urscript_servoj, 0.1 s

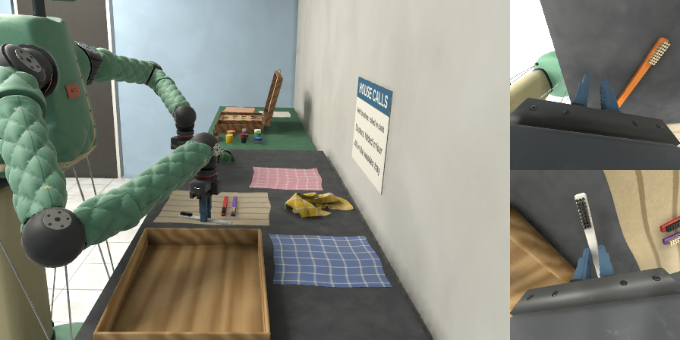R joints 40 50 -55 126 62 -101 81, 579 -211 904, 0 0 -100, 31 95 0, 14. L joints 60 77 -88 140 64 -78 -41, 440 331 892, 0 0 -100, 96 -30 0, 20. Torso joints 754. Base. Camera 720 -1458 1431, 0 96 -29, 100 0 2
servoj([0.7007, 0.8800, -0.9649, 2.2056, 1.0758, -1.7605, 1.4211]) # right
rq_move(223) # right
servoj([1.0422, 1.3414, -1.5415, 2.4487, 1.1125, -1.3566, -0.7165]) # left
rq_move(209) # left
set_torso([0.754])
set_base([0.000, 0.000, 0.0000])

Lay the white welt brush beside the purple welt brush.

servoj([0.7096, 0.8576, -0.9541, 2.2044, 1.0819, -1.7881, 1.4914]) # right
rq_move(255) # right
servoj([1.0515, 1.3332, -1.5321, 2.4414, 1.1298, -1.3666, -0.7209]) # left
set_base([0.000, 0.000, 0.0003])
